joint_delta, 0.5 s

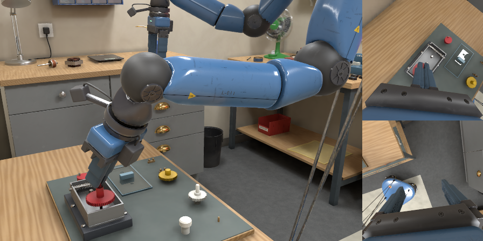R joints -1 31 87 2 -113 147, 619 -196 240, 8 2 -100, 56 -83 3, 94. L joints 35 11 88 25 -78 128, 544 427 108, 50 -15 -85, -29 -96 0, 4. Torso joints 796. Base. Camera 267 942 400, 22 -92 -31, -97 -23 -1

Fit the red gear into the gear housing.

L501497454508547476496 B500500500
